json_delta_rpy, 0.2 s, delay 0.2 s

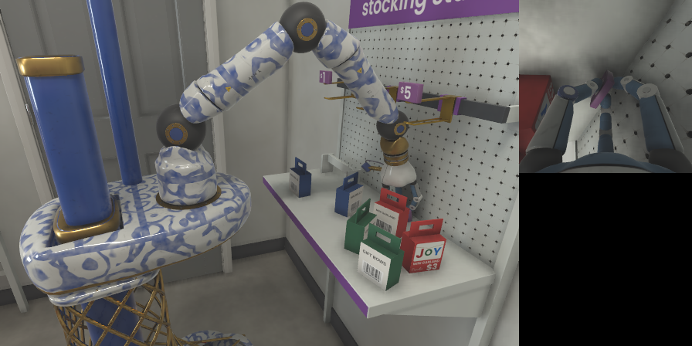R 614 -173 33, 29 -3 -96, 94 -18 29, 17, tips 0 -13 149, 16 9 147, -15 9 147. Base. Camera -79 -716 461, 39 84 -38, 90 -43 -2

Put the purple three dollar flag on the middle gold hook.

{"arm": {"position": {"x": -7.6, "y": 1.8, "z": 25.8}, "rotation": {"roll": -0.1, "pitch": -0.2, "yaw": 0.3}, "grip": 0.02}}
